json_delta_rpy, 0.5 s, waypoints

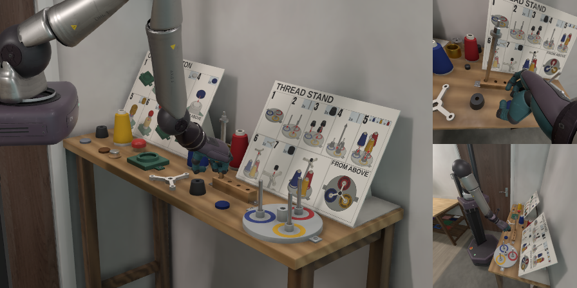R 475 131 83, -6 37 -93, 96 27 5, 14, tips 17 27 106, 17 68 107, 6 43 74, -10 40 66, -21 39 59. Base. Camera 359 -1384 674, 8 94 -32, 100 -9 0

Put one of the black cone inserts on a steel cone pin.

{"arm": {"position": {"x": -23.1, "y": 27.4, "z": 3.6}, "rotation": {"roll": 19.7, "pitch": 8.1, "yaw": -3.8}, "grip": 0.15, "thumb": {"thumb_x": -0.1, "thumb_y": -0.1, "thumb_z": 0.0}, "index": {"index_x": 0.0, "index_y": 0.0, "index_z": -0.1}, "middle": {"middle_x": 0.0, "middle_y": 0.0, "middle_z": 0.1}, "ring": {"ring_x": 0.0, "ring_y": 0.4, "ring_z": -0.5}, "little": {"little_x": 0.2, "little_y": 0.0, "little_z": 0.0}}, "base": {"forward": -0.1, "left": 0.1, "turn_left": 0.0}}
